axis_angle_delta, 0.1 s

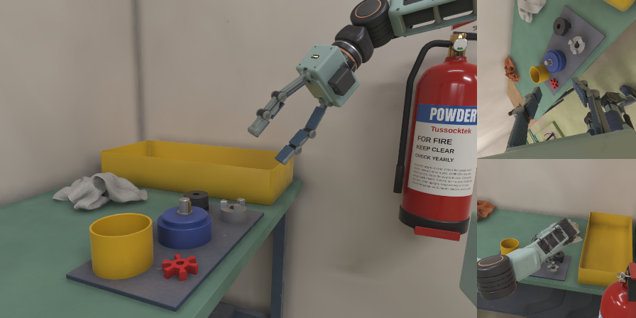R 280 -393 189, 61 28 -74, -57 -50 -66, 73. Camera 273 203 284, 11 -97 -21, -99 -12 2

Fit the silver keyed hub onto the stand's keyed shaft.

position: 1.8 -1.7 -2.1; rotation: -0.73 0.05 0.68 19.0
